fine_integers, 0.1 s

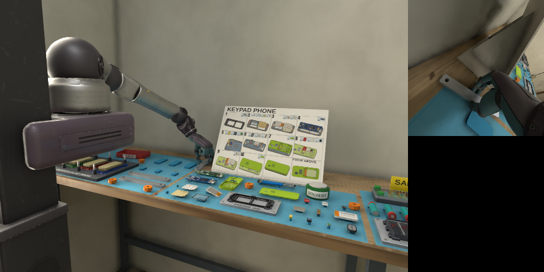R 678 -19 815, 0 0 -100, 17 -98 0, 19, tips 15 30 124, 23 63 125, 6 64 125, -10 40 63, -21 40 57. Base. Camera -346 -515 1130, 89 43 -17, 44 -90 2
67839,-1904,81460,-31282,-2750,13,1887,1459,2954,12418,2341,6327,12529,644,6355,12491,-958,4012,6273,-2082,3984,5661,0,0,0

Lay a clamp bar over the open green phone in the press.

67837,-1923,81777,-31298,-2747,22,406,1665,4928,11789,2183,5335,12237,598,5552,12163,-958,4012,5973,-2082,3984,5461,0,-18,0
